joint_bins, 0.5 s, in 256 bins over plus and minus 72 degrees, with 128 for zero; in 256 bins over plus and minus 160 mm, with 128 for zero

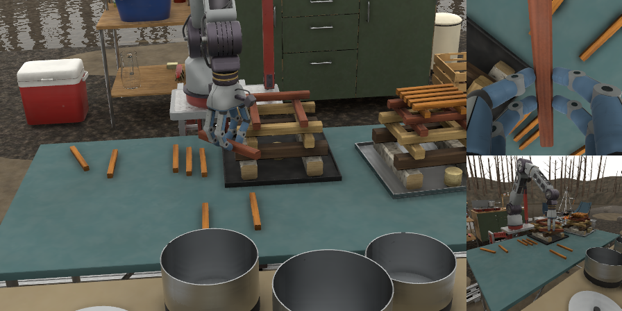R joints -4 26 106 0 48 52, 828 36 150, 0 0 -100, 68 -74 0, 15, tips 18 -16 146, 18 15 146, -18 16 145, -18 -15 146. Torso joints 357. Base. Camera 2272 8 820, -90 2 -44, 5 100 -4

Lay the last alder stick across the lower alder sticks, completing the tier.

115 114 140 128 129 103 1 128 128 128 128 128 128 128 128 128 128 128 128 128 128 128 128
